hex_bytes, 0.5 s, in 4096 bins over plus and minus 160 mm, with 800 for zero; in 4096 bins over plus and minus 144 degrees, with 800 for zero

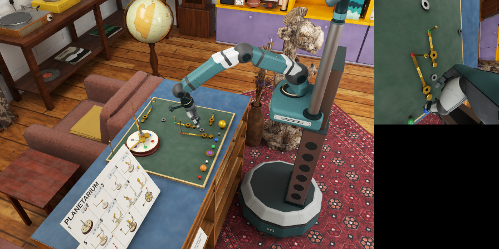R 13 1144 1296, 43 73 -53, 12 53 84, 26, tips 15 18 124, 15 75 125, 6 43 74. Base. Camera 1241, -3 66 75, 100 4 0

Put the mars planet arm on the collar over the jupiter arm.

7EC926A257818539FFBA8800800800800800800800800800800800800
